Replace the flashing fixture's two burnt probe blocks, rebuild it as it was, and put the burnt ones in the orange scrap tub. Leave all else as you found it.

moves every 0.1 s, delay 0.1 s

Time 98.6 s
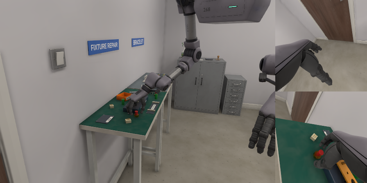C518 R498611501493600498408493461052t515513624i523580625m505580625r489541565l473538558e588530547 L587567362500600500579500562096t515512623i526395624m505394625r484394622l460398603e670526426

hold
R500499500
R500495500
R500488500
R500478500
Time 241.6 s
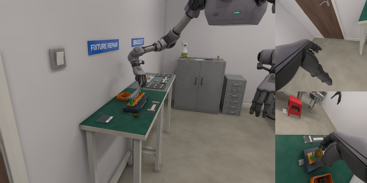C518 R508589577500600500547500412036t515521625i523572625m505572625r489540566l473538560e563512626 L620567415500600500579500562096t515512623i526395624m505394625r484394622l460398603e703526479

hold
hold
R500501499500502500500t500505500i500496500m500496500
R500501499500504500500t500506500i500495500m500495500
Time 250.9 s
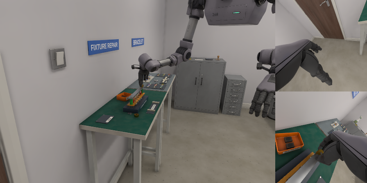C518 R507589577499600500499500600019t519531624i522564625m505566625r488543556l472541550e583533585 L619567415500600500579500562096t515512623i526395624m505394625r484394622l460398603e703526479

R502501500500506499500
R503501500
hold
Rt500509498i500496499m500494498
R503501499500498499500t500503499i500499499m500498499
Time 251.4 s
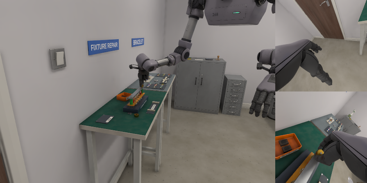C518 R507589577500600501509499600020t517530624i522563625m505566625r488543556l472541550e580532584 L619567415500600500579500562096t515512623i526395624m505394625r484394622l460398603e703526479

R503501499499494499500t500499500i500501500m500501500
R503501500499485499500
R502501500500477500500t500499500
R502501500500472500500t500499500i500501500m500501500
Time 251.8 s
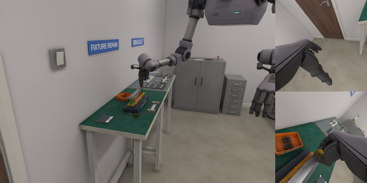C518 R507589577501600500499500600023t517528624i522566625m505567625r488543556l472541550e582533585 L619567415500600500579500562096t515512623i526395624m505394625r484394622l460398603e703526479

R501501500500472500500t499497500i500502500m500503500
R501500500500471500500t498494500i501505500m500506500r500499503l500499502
R500500499499471500500t498494500i501506500m500504500r500499505l501498505
R500500500499472500500t499496500r500499505l501498506
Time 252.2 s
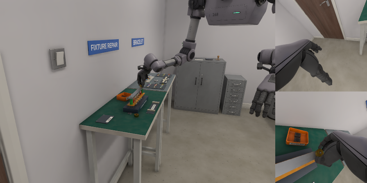C518 R508589577501600500453500588032t516523624i523570625m505571625r488542557l472540552e591534590 L620567415500600500579500562096t515512623i526395624m505394625r484394622l460398603e703526479

R500500500500475501500t499499500i500502500r500499505l500498506
R500500500500484501500r500499505
Rr500498504l500500503
hold
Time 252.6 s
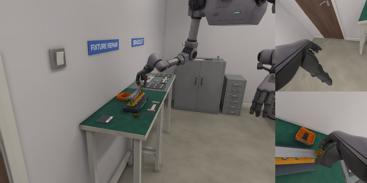C518 R508589577500600501430500571037t515521624i523573625m505572625r489541563l473538558e597533598 L620567415500600500579500562096t515512623i526395624m505394625r484394622l460398603e703526479

Rl500500501
R501499500r500500501
R500493500
R500487499500499500500
R499483495500497500500
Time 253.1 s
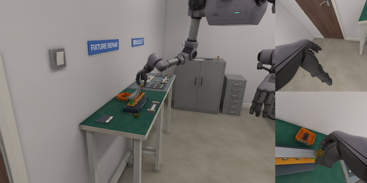C518 R508588576500600500429500571036t515521624i523573625m505572625r489540566l473538560e597533598 L620567415500600500579500562096t515512623i526395624m505394625r484394622l460398603e703526479

R499484489500493499500
R497490475500486499500
R496497463500479500500
R495500454499474500500
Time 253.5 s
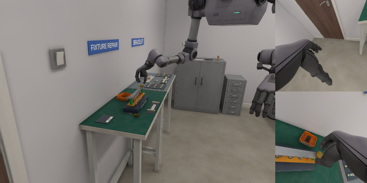C518 R507581571501600500421500562036t515521624i523573625m505572625r489540566l473538560e598533596 L620567415500600500579500562096t515512623i526395624m505394625r484394622l460398603e703526479

R495501450499471500500
R493500448500469501500
R494500445500468500500
R494500446499469500500
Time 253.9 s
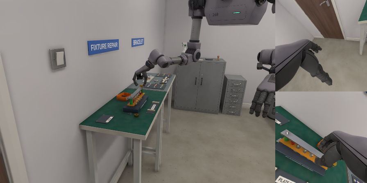C518 R505581549500600501403500523036t515521624i523573625m505572625r489540566l473538560e600535584 L620567415500600500579500562096t515512623i526395624m505394625r484394622l460398603e703526479

R493500446499468500500
R494500446499468500500
R494501447499469500500
R494506449499470500500
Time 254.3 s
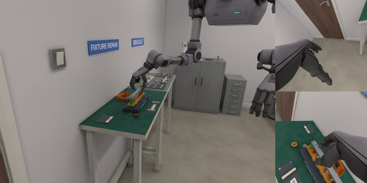C518 R502581526500600501403501476036t515521624i523573625m505572625r489540566l473538560e596534571 L620567415500600500579500562096t515512623i526395624m505394625r484394622l460398603e703526479

R494512450499471500500
R495523460499476500500
R497533470499482499500
R499537485499491499500
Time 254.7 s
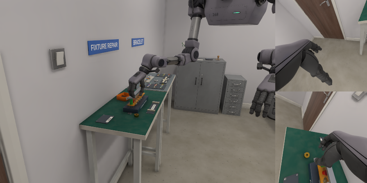C518 R499585507500600501419500442036t515521624i523573625m505572625r489540566l473538560e587532561 L620567415500600500579500562096t515512623i526395624m505394625r484394622l460398603e703526479

R500536495499497500500
R501530500
R500519501
R500509501
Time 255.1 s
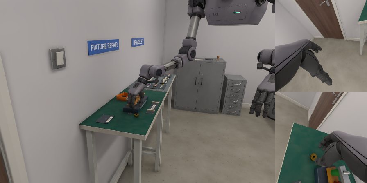C518 R499601501500600500427501432036t515521624i523573625m505572625r489540566l473538560e582530557 L620567415500600500579500562096t515512623i526395624m505394625r484394622l460398603e703526479

hold
hold
hold
hold
R500504500
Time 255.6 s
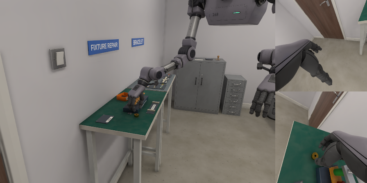C518 R499604501500600500427500432036t515521624i523573625m505572625r489540566l473538560e581530557 L620567415500600500579500562096t515512623i526395624m505394625r484394622l460398603e703526479

R501510500
R501518501
R500522501
R500520500
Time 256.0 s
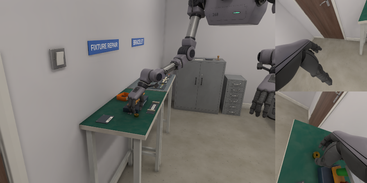C518 R499608501500600500427500432036t515521624i523573625m505572625r489540566l473538560e580529557 L620567415500600500579500562096t515512623i526395624m505394625r484394622l460398603e703526479

R500512499
R501506500
hold
hold
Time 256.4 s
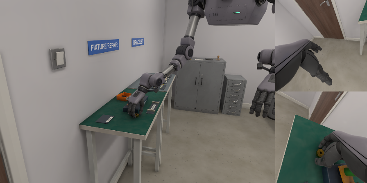C518 R499614501500600500427500432036t515521624i523573625m505572625r489540566l473538560e577528555 L620567415500600500579500562096t515512623i526395624m505394625r484394622l460398603e703526479

hold
Rt500503500i500497500m500497500
Rt500507500i499494500m500493500
Rt500507500i499491500
Rt500504500i500496500m500495500
